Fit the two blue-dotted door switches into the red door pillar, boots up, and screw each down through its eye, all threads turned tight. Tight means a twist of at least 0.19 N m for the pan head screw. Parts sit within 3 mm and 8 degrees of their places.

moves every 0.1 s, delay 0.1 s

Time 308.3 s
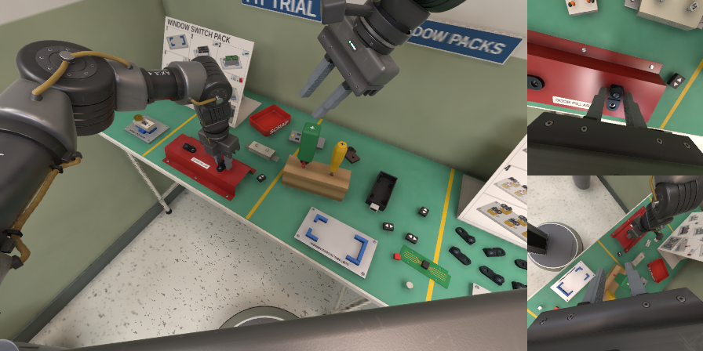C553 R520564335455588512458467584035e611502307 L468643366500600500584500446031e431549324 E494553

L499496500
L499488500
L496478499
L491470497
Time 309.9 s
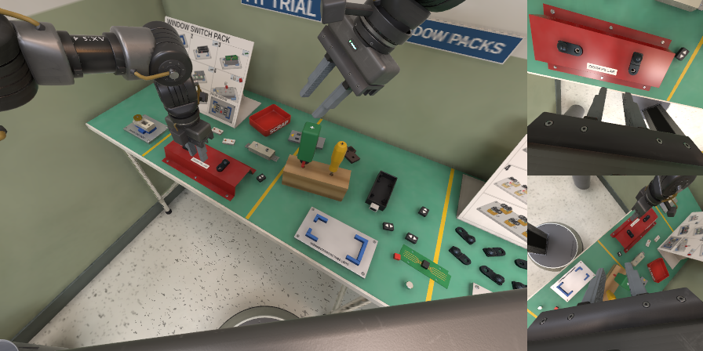C553 R520564335455589512458467584035e611502307 L453625359500600500584500446030e412535320 E494553

L503500500 B500500456
R504500500 B500500443
L504499500 B500500436
L501499500 B500500437
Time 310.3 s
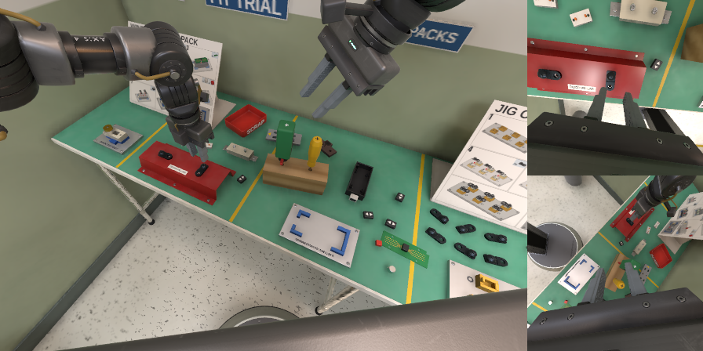C553 R520564335455589512458467584035e609502310 L454625359500600500584500446030e409535317 E494553

B500500446
B500500459
B500500477
L498500500
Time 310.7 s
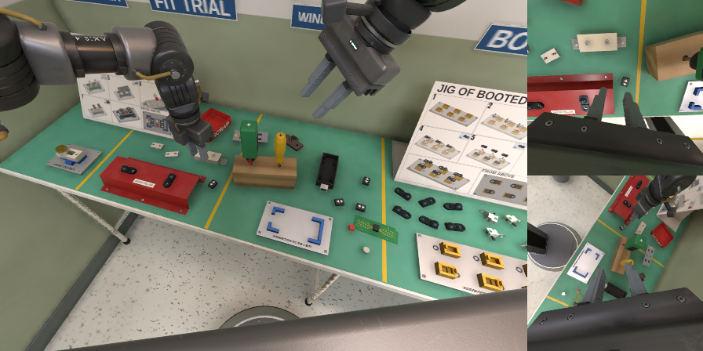C553 R520564335455588512458467584035e610502308 L454625360500600500584500446030e411535319 E494553

R497500500 L497500500
hold
hold
hold
